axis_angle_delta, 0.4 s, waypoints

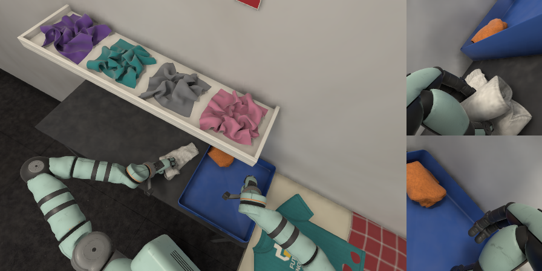R 561 -113 952, 0 0 -100, 100 0 0, 43, tips 12 11 105, 17 67 105, 3 67 105. L 522 205 830, 27 -12 -95, -87 39 -30, 24, tips 13 -23 103, 18 -59 105, 4 -61 105. Base. Camera 267 23 1776, 45 11 -89, 46 -88 12

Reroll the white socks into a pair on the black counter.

right position: 0.0 0.0 0.0; gripper: 4.3; thumb: 0.0 0.0 0.0; index: 0.0 0.0 0.0; middle: 0.0 -0.1 0.0
left position: 0.1 -0.1 -0.1; rotation: -0.37 -0.93 0.00 3.5; gripper: 1.4; thumb: 0.0 -0.5 -0.1; index: 0.0 0.4 -0.1; middle: 0.0 0.4 0.0
base: 0.0 0.0 0.0
